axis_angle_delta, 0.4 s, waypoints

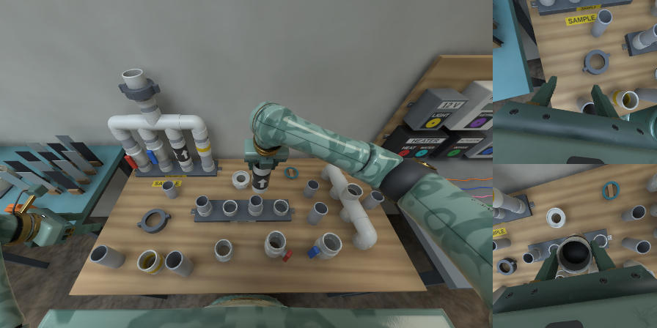R 479 -49 976, 26 1 -96, 1 -100 -1, 58. L 337 472 888, 45 -21 -87, -42 -91 0, 66. Base. Head 0 50. Camera 134 0 1396, 64 0 -77, 0 -100 0

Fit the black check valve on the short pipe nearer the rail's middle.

right position: -2.3 1.2 -1.1; rotation: 0.16 0.98 0.08 0.3; gripper: 4.2
left position: 0.0 0.0 0.0
base: 0.0 0.0 0.0
